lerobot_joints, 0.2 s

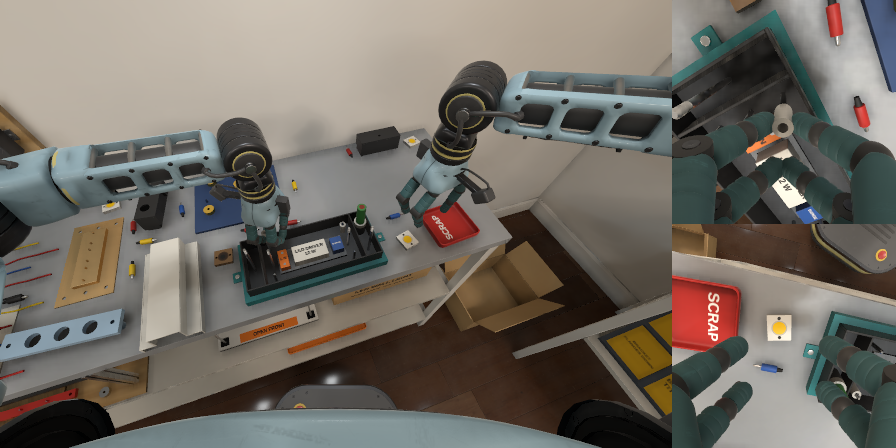R joints 110 45 -112 108 -79 79 118, 453 -170 952, 0 0 -100, -52 85 0, 47, tips 19 -32 131, 19 32 131, -19 32 131, -19 -32 131. L joints 84 42 -94 109 -97 84 56, 436 131 883, -1 0 -100, 98 -20 -1, 8, tips 18 11 131, 19 -13 131, -19 -7 130, -19 5 131. Torso joints 678. Base. Head 0 55. Camera 126 0 1367, 57 0 -82, 0 -100 0
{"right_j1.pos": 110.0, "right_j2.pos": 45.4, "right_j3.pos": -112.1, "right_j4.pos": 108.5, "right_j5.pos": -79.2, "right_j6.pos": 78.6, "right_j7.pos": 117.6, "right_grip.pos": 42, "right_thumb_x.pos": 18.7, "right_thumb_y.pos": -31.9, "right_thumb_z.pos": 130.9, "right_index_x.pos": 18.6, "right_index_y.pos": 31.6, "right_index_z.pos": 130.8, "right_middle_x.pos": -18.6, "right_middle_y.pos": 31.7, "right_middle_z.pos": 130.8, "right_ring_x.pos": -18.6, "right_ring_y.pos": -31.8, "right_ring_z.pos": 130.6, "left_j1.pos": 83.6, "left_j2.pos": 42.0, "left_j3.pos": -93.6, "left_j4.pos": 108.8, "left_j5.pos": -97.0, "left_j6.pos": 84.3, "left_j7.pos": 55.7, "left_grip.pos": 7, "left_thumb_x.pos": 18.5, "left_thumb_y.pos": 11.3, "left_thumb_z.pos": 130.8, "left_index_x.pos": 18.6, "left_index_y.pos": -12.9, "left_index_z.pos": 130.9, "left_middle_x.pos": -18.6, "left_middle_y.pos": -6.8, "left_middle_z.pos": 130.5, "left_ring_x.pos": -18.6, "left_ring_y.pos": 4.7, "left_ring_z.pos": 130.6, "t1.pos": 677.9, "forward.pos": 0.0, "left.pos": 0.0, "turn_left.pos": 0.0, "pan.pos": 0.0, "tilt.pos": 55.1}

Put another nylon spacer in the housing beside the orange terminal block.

{"right_j1.pos": 110.1, "right_j2.pos": 45.5, "right_j3.pos": -112.1, "right_j4.pos": 108.5, "right_j5.pos": -79.1, "right_j6.pos": 78.7, "right_j7.pos": 117.6, "right_grip.pos": 43, "right_thumb_x.pos": 18.7, "right_thumb_y.pos": -32.5, "right_thumb_z.pos": 131.0, "right_index_x.pos": 18.6, "right_index_y.pos": 31.8, "right_index_z.pos": 130.6, "right_middle_x.pos": -18.6, "right_middle_y.pos": 32.0, "right_middle_z.pos": 130.8, "right_ring_x.pos": -18.6, "right_ring_y.pos": -31.7, "right_ring_z.pos": 130.6, "left_j1.pos": 84.5, "left_j2.pos": 42.0, "left_j3.pos": -94.7, "left_j4.pos": 108.9, "left_j5.pos": -96.5, "left_j6.pos": 83.4, "left_j7.pos": 55.7, "left_grip.pos": 0, "left_thumb_x.pos": 18.5, "left_thumb_y.pos": 3.6, "left_thumb_z.pos": 128.0, "left_index_x.pos": 18.6, "left_index_y.pos": 0.3, "left_index_z.pos": 125.3, "left_middle_x.pos": -18.6, "left_middle_y.pos": 4.6, "left_middle_z.pos": 125.0, "left_ring_x.pos": -18.6, "left_ring_y.pos": -6.0, "left_ring_z.pos": 125.8, "t1.pos": 676.4, "forward.pos": 0.1, "left.pos": 0.0, "turn_left.pos": 0.0, "pan.pos": 0.1, "tilt.pos": 55.1}
